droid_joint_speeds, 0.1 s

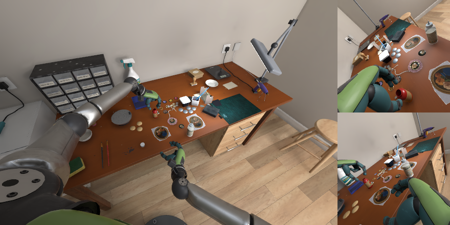R joints 31 12 -89 94 143 55 -25, 427 183 66, 30 84 -46, 94 -34 0, 56, tips 15 11 124, 24 82 125, 6 83 125, -10 40 66, -21 39 59. L joints 45 46 -41 63 82 -58 -43, 638 378 100, -1 0 -100, -77 64 0, 36, tips 15 -21 125, 24 -72 126, 7 -73 126, -10 -40 66, -22 -39 60. Camera 122 34 702, 62 29 -73, 42 -91 0

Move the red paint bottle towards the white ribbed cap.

[0.00, 0.00, 0.00, -0.01, 0.00, -0.01, 0.00, 0.41, 0.000, 0.000, 0.000, 0.000, 0.000, 0.000, 0.000, 0.000, 0.000, 0.000, 0.000, 0.000, 0.000, 0.000, 0.000, 0.00, -0.02, 0.00, -0.04, 0.00, 0.01, -0.03, 0.63, 0.000, 0.000, 0.000, 0.000, 0.000, 0.000, 0.000, 0.000, 0.000, 0.000, 0.000, 0.000, 0.000, 0.000, 0.000]
